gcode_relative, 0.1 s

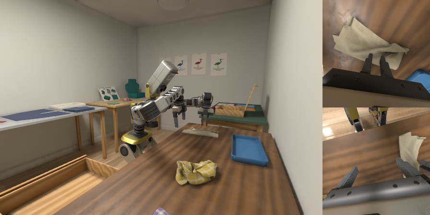R 307 -103 931, 1 21 -98, 5 98 21, 110. L 419 115 874, -3 -10 -99, 98 18 -5, 22. Base. Camera 669 -1086 1203, -45 88 -17, 89 46 0

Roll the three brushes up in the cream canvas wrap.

T1 G91 G1 X-0.4 Y-3.6 Z-0.5 A0.6 B-0.2 C0.4 S109.7
T2 G91 G1 X-3.5 Y-4.6 Z-2.8 A1.4 B-0.1 C-2.7 S21.9
